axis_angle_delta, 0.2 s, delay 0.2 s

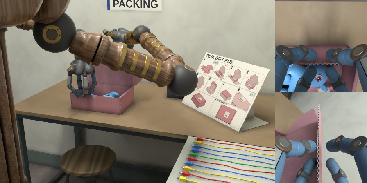R 747 -104 315, 48 82 -31, 87 -40 28, 34, tips 0 -26 178, 27 0 179, -1 27 179, -26 0 178. L 610 -18 94, 0 0 -100, -71 70 0, 32, tips 0 26 179, 25 0 178, 0 -26 179, -26 0 178. Base. Camera -758 -822 626, 89 33 -32, 34 -94 -1

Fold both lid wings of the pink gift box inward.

right position: -3.2 -3.1 2.1; rotation: -0.49 0.07 0.87 5.7; gripper: 3.2; thumb: 0.0 0.0 0.0; index: -0.1 0.0 0.0; middle: 0.0 -0.1 0.0; ring: 0.0 0.0 0.0
left position: 0.7 2.1 5.3; rotation: -1.00 0.06 -0.04 4.7; gripper: 3.2; thumb: 0.0 0.0 0.0; index: 0.0 0.0 0.1; middle: 0.0 0.0 0.0; ring: -0.1 0.0 0.0
base: 0.0 0.0 0.0
